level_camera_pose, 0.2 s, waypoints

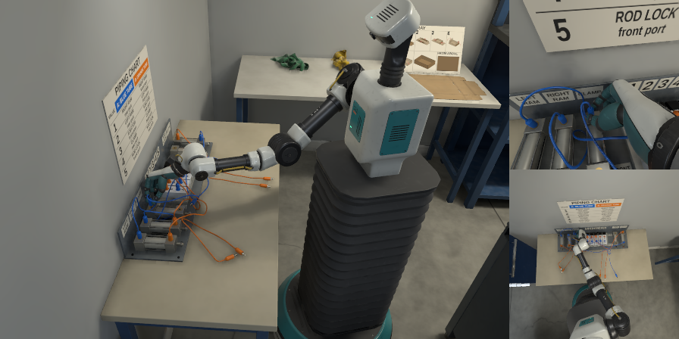R -343 919 999, -29 78 -55, -89 -1 46, 2, tips 14 35 124, 16 59 126, 7 45 62, -10 43 56, -22 42 51. Base. Camera 1864, 1 61 79, 100 -2 0
R414730500471578445411499546002t500500500i500500500m500500500r500500500l500500500 B500500500

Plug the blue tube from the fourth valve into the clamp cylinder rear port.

R414730500471578445411499546000t502512496i502487496l501499501
